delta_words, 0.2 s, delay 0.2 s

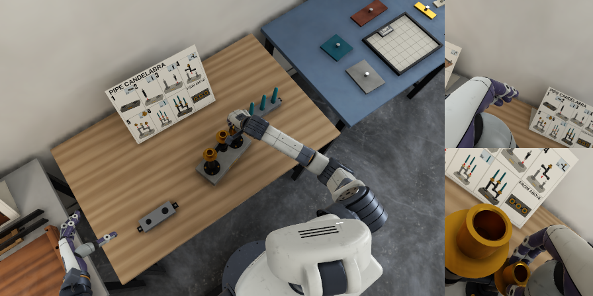R 34 1257 559, 0 100 0, -52 0 86, 23, tips 12 27 124, 24 64 125, 6 66 126, -10 43 56, -22 42 51. L -357 905 124, 38 52 76, 90 0 -44, 96, tips 15 12 123, 21 -106 124, 4 -106 125, -13 -107 122, -28 -104 102. Base. Camera 1435, -2 93 35, 100 2 0

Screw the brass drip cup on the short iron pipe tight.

R right 1 tipaway 0 open 24t502488500i500514500m500511500r500499503l500499503 L right 0 B500500500
